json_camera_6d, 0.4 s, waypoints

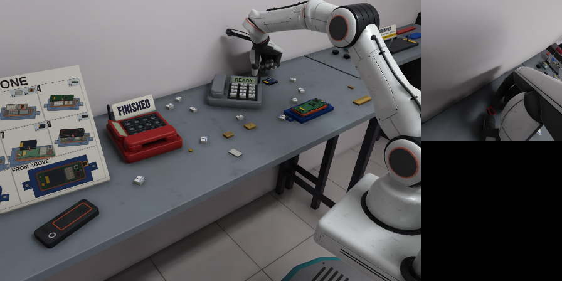R 201 -268 1492, -2 82 57, 48 -49 72, 10, tips 25 44 155, 25 89 157, 9 62 105, -14 57 93, -31 55 85. Base. Camera 616, 2 -82 -56
{"arm": {"position": [0.201, -0.268, 1.492], "rotation": [-0.875, -0.294, 0.385, 0.484, -0.490, 0.725], "gripper": 0.010, "thumb": [0.025, 0.044, 0.155], "index": [0.025, 0.089, 0.157], "middle": [0.009, 0.062, 0.105], "ring": [-0.014, 0.057, 0.093], "little": [-0.031, 0.055, 0.085]}, "base": [0.000, 0.000, 0.000]}

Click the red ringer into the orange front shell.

{"arm": {"position": [0.202, -0.268, 1.490], "rotation": [-0.875, -0.294, 0.386, 0.484, -0.489, 0.725], "gripper": 0.007, "thumb": [0.025, 0.047, 0.155], "index": [0.025, 0.086, 0.157], "middle": [0.008, 0.062, 0.106], "ring": [-0.014, 0.057, 0.093], "little": [-0.030, 0.055, 0.085]}, "base": [0.000, 0.000, 0.000]}
